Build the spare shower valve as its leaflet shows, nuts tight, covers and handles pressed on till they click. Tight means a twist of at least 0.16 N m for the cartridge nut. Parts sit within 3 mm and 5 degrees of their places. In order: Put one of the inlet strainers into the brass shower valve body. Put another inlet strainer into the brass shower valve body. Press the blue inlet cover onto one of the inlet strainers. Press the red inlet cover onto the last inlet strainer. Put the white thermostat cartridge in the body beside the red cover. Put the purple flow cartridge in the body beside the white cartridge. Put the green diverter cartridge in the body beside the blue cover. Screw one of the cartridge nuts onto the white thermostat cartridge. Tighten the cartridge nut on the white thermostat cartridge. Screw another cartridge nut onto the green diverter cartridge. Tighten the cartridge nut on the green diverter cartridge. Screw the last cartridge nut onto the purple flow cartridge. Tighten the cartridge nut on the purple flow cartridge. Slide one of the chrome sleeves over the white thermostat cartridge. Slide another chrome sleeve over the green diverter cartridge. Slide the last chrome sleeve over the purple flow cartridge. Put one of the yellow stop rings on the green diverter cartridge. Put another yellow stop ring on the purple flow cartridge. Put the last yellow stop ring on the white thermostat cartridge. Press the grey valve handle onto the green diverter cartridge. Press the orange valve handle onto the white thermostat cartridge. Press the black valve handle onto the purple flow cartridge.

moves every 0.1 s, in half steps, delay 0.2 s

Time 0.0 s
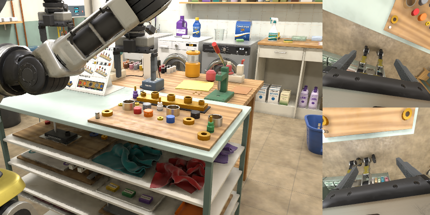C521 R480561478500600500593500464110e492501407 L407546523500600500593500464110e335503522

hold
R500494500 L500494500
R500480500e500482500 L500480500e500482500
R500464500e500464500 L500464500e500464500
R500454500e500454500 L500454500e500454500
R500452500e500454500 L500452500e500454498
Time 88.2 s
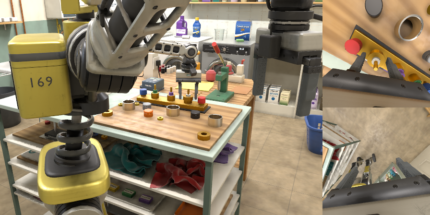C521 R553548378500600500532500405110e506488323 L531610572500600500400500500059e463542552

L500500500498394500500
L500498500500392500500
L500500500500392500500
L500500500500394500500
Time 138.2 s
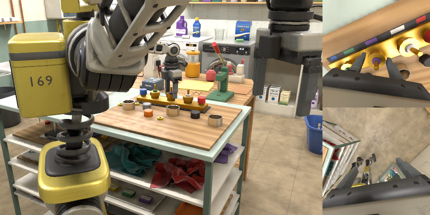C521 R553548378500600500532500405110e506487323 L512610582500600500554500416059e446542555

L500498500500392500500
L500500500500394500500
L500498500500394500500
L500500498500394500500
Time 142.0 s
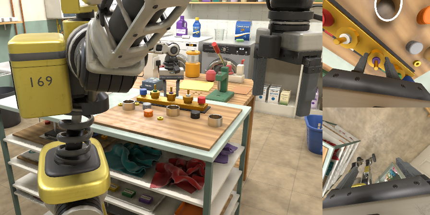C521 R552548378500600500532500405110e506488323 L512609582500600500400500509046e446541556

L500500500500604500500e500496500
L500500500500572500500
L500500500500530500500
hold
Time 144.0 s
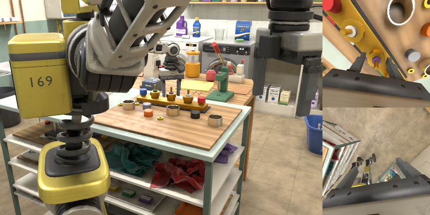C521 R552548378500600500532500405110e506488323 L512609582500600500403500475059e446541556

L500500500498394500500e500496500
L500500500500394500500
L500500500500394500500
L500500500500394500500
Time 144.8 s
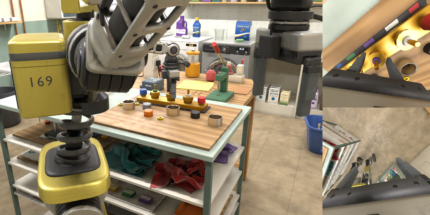C521 R553548378500600500532500405110e506488323 L512609582500600500524500403059e446542556

L500500500500394500500
L500500498500394500500
L500500500500394500500
L502500500500394500500
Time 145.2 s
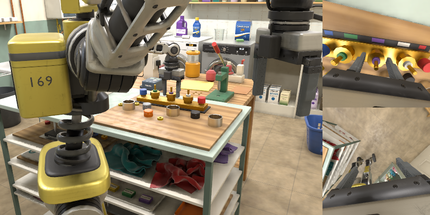C521 R553548378500600500532500405110e506488323 L512610582500600500590500457059e446541556

L500500500500394500500
L500500500500410500500e498494500
L500500500500450500500
L500500500500484500500
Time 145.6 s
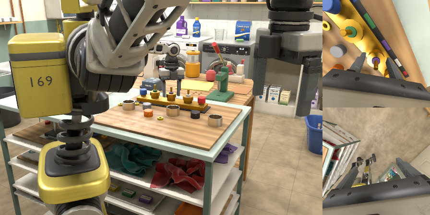C521 R553548378500600500532500405110e506488323 L512610582500600500594500534059e446542555

hold
hold
L500500500500500500460
L500500500500500500460
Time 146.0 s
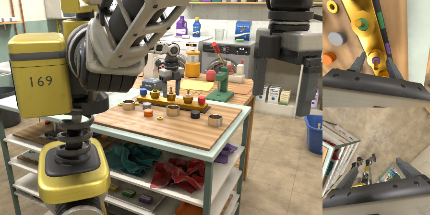C521 R553548378500600500532500405110e506488323 L512610582500600500584500554059e446541555

L500500502500500500460
L500500502500500500490
L500500502500518500490
L500500502500560500490
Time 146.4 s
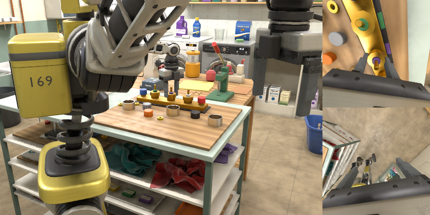C521 R552548378500600500532500405110e506488323 L512610582500600500584500554046e446541555

L500500500500596500500
L500500502500612500500
L500500502500614500500
L500500502500612500500
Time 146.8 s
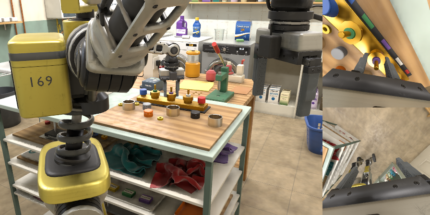C521 R553548378500600500532500405110e506488323 L512610582500600500600500508046e446542555

L500500502500612500500
L500500502500614500500e498494500
L500500500500614500500
L500500500500612500500
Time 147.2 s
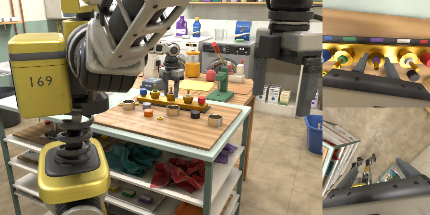C521 R552548378500600500532500405110e506488323 L512610582500600500573500431046e446542555

L502500500500612500500
L502500500500612500500
L500500500500614500500
L500500500500614500500e504494502
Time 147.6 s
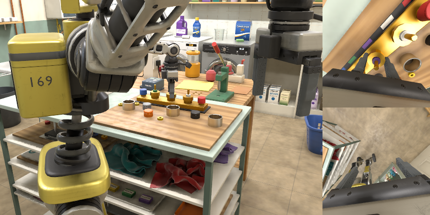C521 R552548378500600500532500405110e506488323 L512610582500600500509500400046e446542556

L500500500500612500500
L500500500500612500500
L500500500500614500500
L500500500500614500500
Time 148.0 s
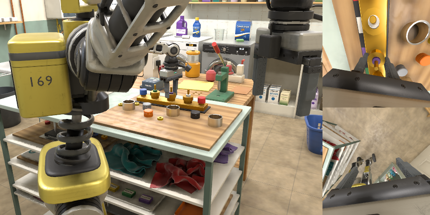C521 R553548378500600500532500405110e506487323 L512610582500600500425500434046e446541556

L500500500500612500500
L500500500500612500500
L500500500500614500500e504494502
L500500500500614500500
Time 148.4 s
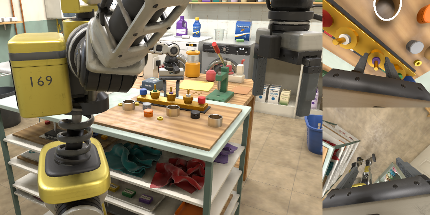C521 R553548378500600500532500405110e506487323 L512610582500600500401500511046e446541556

L500500500500596500500
L500500500500552500500
L500500500500516500500
hold
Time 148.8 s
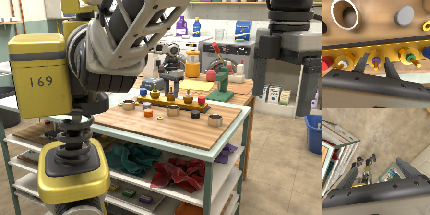C521 R553548378500600500532500405110e506488323 L512610582500600500433500575046e446541556

hold
L500500500500500500514
L500500500500500500513
hold
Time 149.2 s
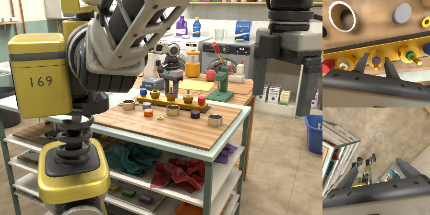C521 R553548378500600500532500405110e506488323 L512610582500600500435500576048e446541556

hold
L500500500500484500500
L500500500500444500500
L500500500500410500500
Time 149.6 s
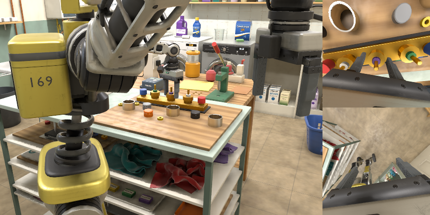C521 R553548378500600500532500405110e506488323 L512610582500600500434500575059e446541556

L500500500500396500500
L500500500500394500500
L500500500500392500500e500498500
L500500500500392500500
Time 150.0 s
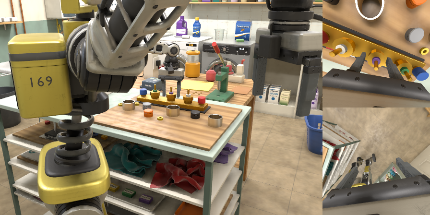C521 R553548378500600500532500405110e506488323 L512610582500600500402500521059e446541556

L500498500500394500500
L500500500500394500500
L500500500500394500500
L500500500498394500500e500498500
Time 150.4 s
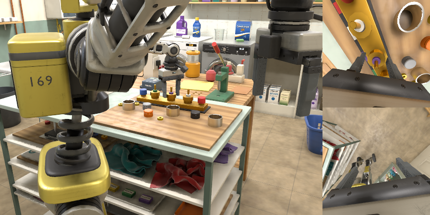C521 R553548378500600500532500405110e506487323 L512610582500600500416500445059e446541556

L500500500498394500500
L500500500500394500500
L500500500500394502500
L500500500500392500500
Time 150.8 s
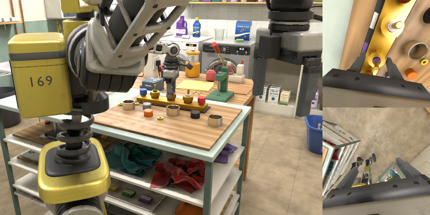C521 R552548378500600500532500405110e506488323 L512610582500600500480500402059e446541556

L500500500500392500500e498496500
L500500500500394500500
L500500500500394500500
L500500500500394500500
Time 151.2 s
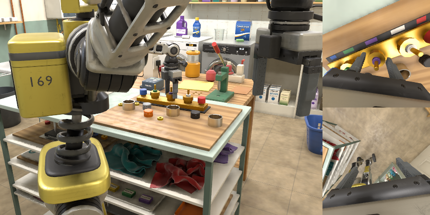C521 R553548378500600500532500405110e506487323 L512610582500600500555500417059e446542555

L500500500500394500500
L500500500498394500500
L500500500498394500500e500496500
L500500500500394500500
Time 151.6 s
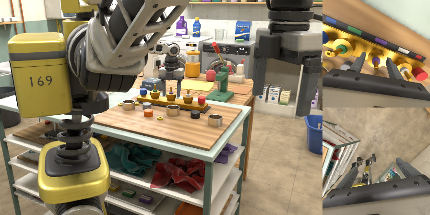C521 R553548378500600500532500405110e506487323 L512610582500600500598500480059e446542555

L500500500500394500500
L500500500500410500500
L500500500500450500500
L500500500500484500500
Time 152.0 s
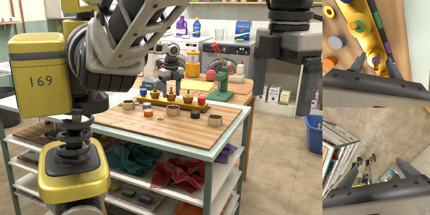C521 R553548378500600500532500405110e506487323 L512610582500600500584500554059e446542555

hold
L500500500
L500500500500500500480
hold
hold
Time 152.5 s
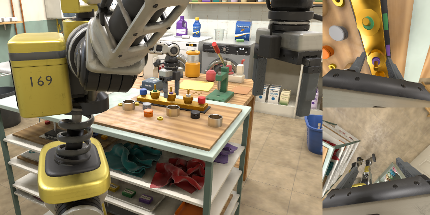C521 R553548378500600500532500405110e506487323 L512610582500600500576500565059e446542555

hold
L500500500500518500500
L500500500500560500492
L500500500500596500500
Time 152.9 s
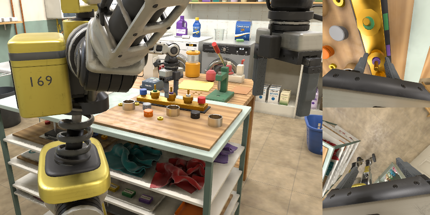C521 R552548378500600500532500405110e506487323 L512610582500600500576500565046e446542555

L500500500500608500500e498494500
L500500500500610500500
L500500500500612500500
L500500500500612498500
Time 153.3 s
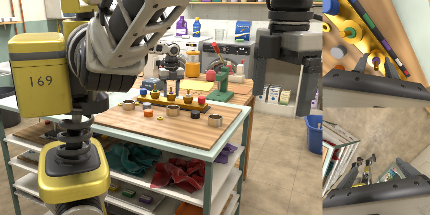C521 R553548378500600500532500405110e506488323 L512610582500600500599500512046e446542555

L500500500500612498500
L500500500500612498500
L500500500500612498500e500492502
L500500500500612498500
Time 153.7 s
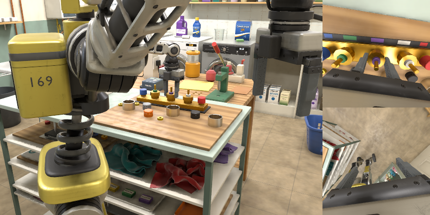C521 R553548378500600500532500405110e506488323 L512610582500600500576500435046e446542555

L500500500500612498500
L500500500500612500500
L500500500500612500500
L500500500500610500500
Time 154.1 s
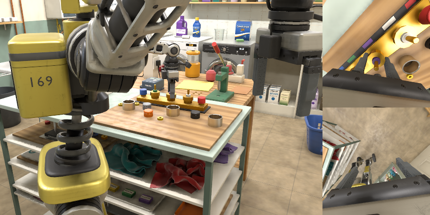C521 R553548378500600500532500405110e506488323 L512610582500600500504500400046e446541556

L500500500500610500500
L500500500500612500500
L500500500500612500500
L500500500500606500500e500496500
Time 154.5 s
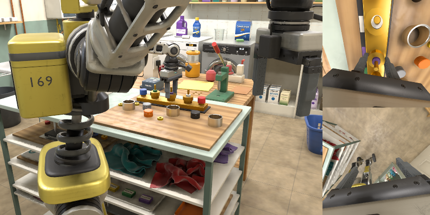C521 R553548378500600500532500405110e506488323 L512610582500600500438500422046e446541556

L500500500500588500500
L500500500500570500500
L500500502500556500500
L500500500500544500500
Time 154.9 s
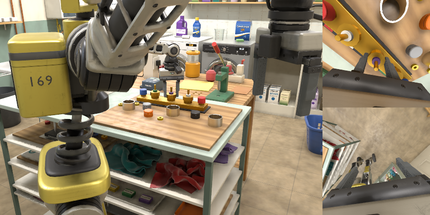C521 R553548378500600500532500405110e506487323 L512610582500600500400500495046e446541556

L500500500500536500500
L500500500500528500500
L500500500500518500500
hold
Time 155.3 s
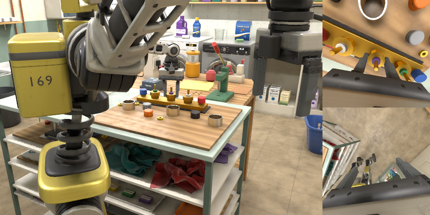C521 R553548378500600500532500405110e506487323 L512610582500600500404500528046e446541555

hold
L500500500500504500529
hold
hold
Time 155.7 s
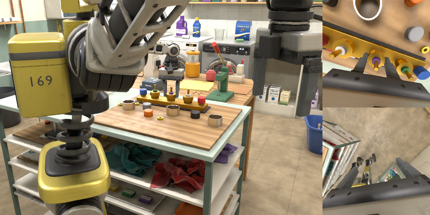C521 R553548378500600500532500405110e506487323 L512610582500600500406500533047e446541555

hold
L500492500
L500470500
L500444496
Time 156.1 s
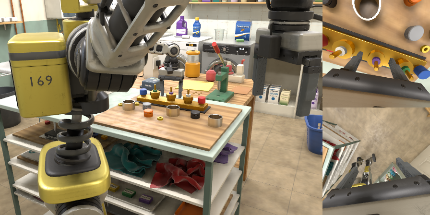C521 R553548378500600500532500405110e506487323 L512610582500600500406500535076e446541555

L500422488500496500500
L502422466500492500500
L502450430500486500500e482478504
L503488402500480500500
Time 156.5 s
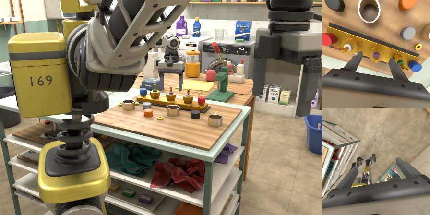C521 R553548378500600500532500405110e506487323 L512602581500600500406500535076e444538556

L503520394498478500500
L503542404498478500500
L502558428498482502500
L502560454498486500500
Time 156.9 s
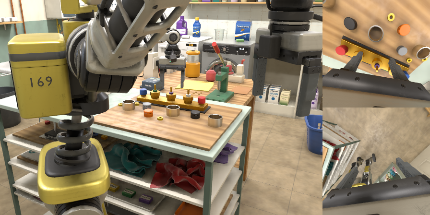C521 R552548378500600500532500405110e506488323 L513594563501600501402500522076e441536556

L502550476498490500500
L500534492
L500518498500498500500
hold
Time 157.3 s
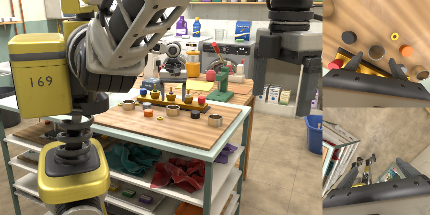C521 R553548378500600500532500405110e506488323 L513605552500600500401500511076e442539556

hold
L500506500500492500500
L500516500500484500500
L500524500500478500500
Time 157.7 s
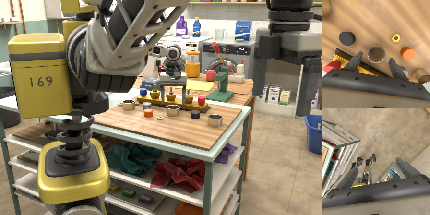C521 R553548378500600500532500405110e506488323 L513608551500600500400500510076e442540556

L500526500500480500500
L500526500500488500500
L500526500
L500516500
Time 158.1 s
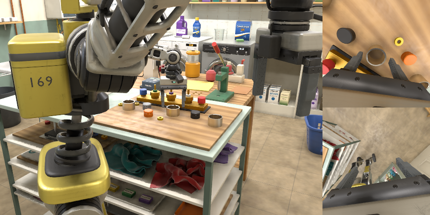C521 R553548378500600500532500405110e506488323 L513613551500600500400500496076e443541556

hold
hold
L500500500500500500460
L500500500500500500460
